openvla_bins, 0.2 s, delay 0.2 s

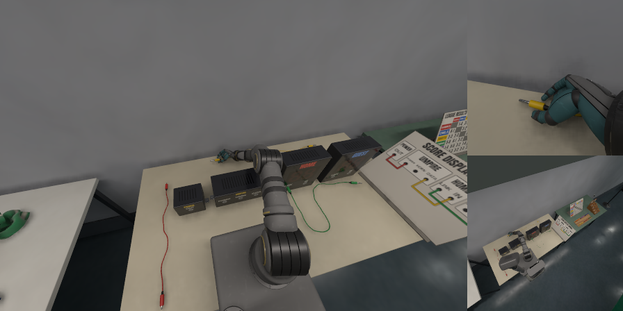R -92 23 970, -77 56 31, -27 -73 63, 15, tips 13 20 104, 13 58 105, 5 37 58. Base. Head -14 49. Camera 758, 0 -65 -76

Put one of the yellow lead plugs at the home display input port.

128 128 128 128 128 128 42 129 130 128 128 125 128 128 128 131 128 128 128 128 128
